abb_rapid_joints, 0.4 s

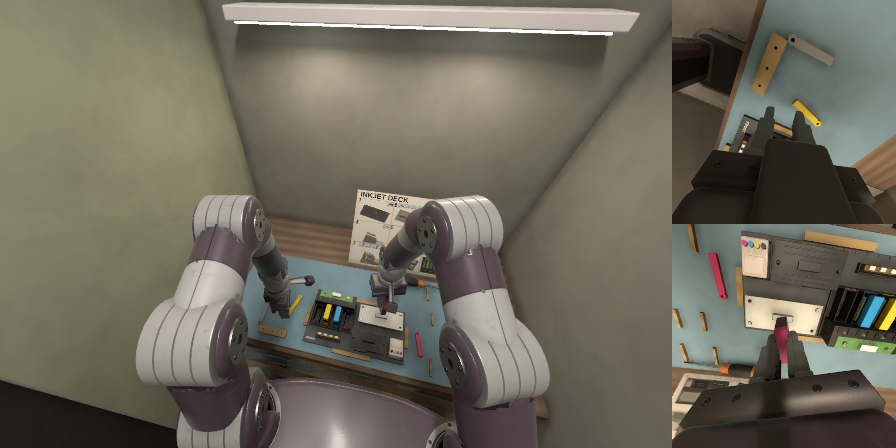R joints -20 41 4 112 -1 23 6, 420 -60 128, 0 -1 -100, -27 96 -1, 15. L joints 10 16 50 100 1 14 94, 357 240 86, 0 0 -100, 97 26 -1, 28. Torso joints 816. Base. Camera 23 16 835, 70 13 -70, 18 -98 0
T_ROB_R: MoveAbsJ [-20.0,41.1,3.8,111.7,-1.3,23.3,5.6], vmax, fine, tool0;
T_ROB_R: g_MoveTo 14.8;
T_ROB_L: MoveAbsJ [9.9,15.8,50.4,100.0,0.5,14.0,94.5], vmax, fine, tool0;
T_ROB_L: g_MoveTo 27.8;
Set_torso [816.3];
Set_base [0.0,0.0,0.0];

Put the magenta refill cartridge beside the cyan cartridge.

T_ROB_R: MoveAbsJ [-33.2,41.3,3.7,109.6,0.0,25.5,32.8], vmax, fine, tool0;
T_ROB_R: g_MoveTo 0.0;
T_ROB_L: MoveAbsJ [16.9,17.3,50.4,99.0,0.1,13.5,117.9], vmax, fine, tool0;
T_ROB_L: g_MoveTo 28.3;
Set_base [0.1,0.0,0.0];
